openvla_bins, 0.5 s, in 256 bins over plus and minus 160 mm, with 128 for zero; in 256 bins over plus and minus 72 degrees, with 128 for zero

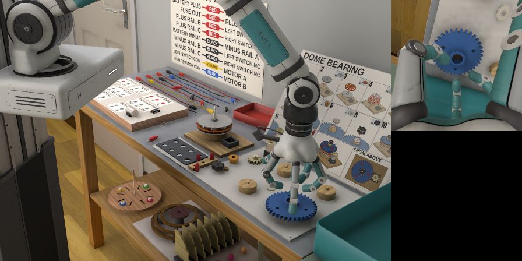R 233 137 1148, -1 90 43, 99 -5 12, 46, tips 0 -31 133, 113 -37 129, 18 25 133, -18 25 133, -112 -37 130. Base. Camera 682, 0 -91 -42

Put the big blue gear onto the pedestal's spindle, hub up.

128 132 130 128 128 128 74 128 128 128 128 128 128 128 128 128 128 128 128 128 128 128 128 128 128
